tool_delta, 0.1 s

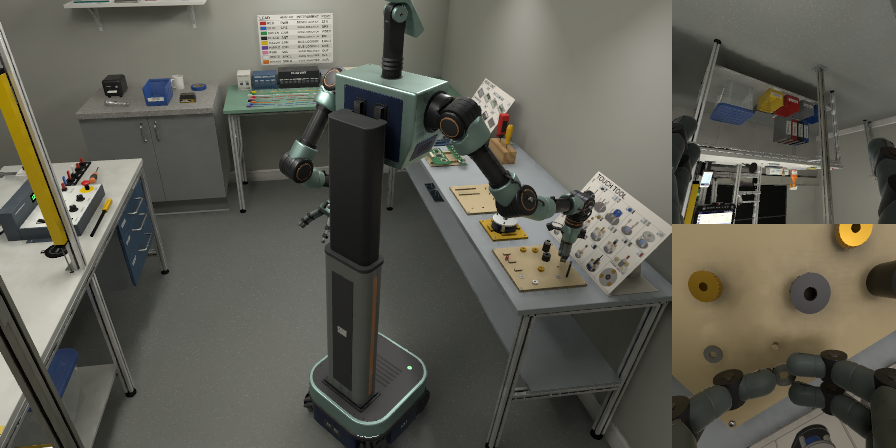R 825 1062 1421, 0 100 0, 44 0 90, 7, tips 0 -14 129, 12 10 131, -12 10 131. L -102 1082 1638, -60 65 -47, 62 0 -79, 126, tips 0 75 145, 12 -74 147, -12 -74 147. Base. Camera 1964, 0 54 84, 100 1 0

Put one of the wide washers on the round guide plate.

R528527487500500507493t500504498i500497499m500498498 L500500500 B500500500
